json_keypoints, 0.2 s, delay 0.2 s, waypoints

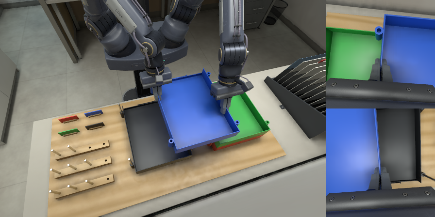R 472 -42 181, 26 1 -96, 1 -100 -1, 3. L 600 197 180, 41 1 -91, 1 -100 0, 3. Base. Camera 861 -148 749, -50 17 -85, 28 96 3
{"right": {"points": [440.2, -43.1, 296.6, 471.5, -30.6, 180.9, 471.8, -53.4, 180.7]}, "left": {"points": [550.1, 195.5, 289.6, 599.9, 185.1, 180.3, 599.7, 207.9, 180.4]}, "base": [0.0, 0.0, 0.000]}

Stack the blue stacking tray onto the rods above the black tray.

{"right": {"points": [441.7, -97.5, 296.5, 472.2, -87.5, 180.5, 472.3, -107.5, 180.5]}, "left": {"points": [551.3, 140.8, 289.4, 600.8, 130.9, 180.0, 600.7, 150.9, 180.0]}, "base": [0.2, 0.7, 0.000]}
